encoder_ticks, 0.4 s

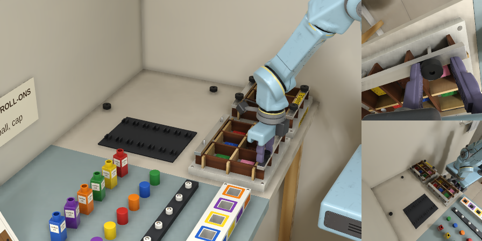R joints -76 31 -58 139 41 40 150, 343 163 76, 0 0 -100, 7 100 0, 34. Torso joints 455. Camera -123 1366 855, 45 -75 -48, -86 -52 1
1181,2403,1393,3629,2518,2500,3758,34,455

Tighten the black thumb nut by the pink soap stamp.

1215,2381,1430,3625,2481,2479,3653,34,455
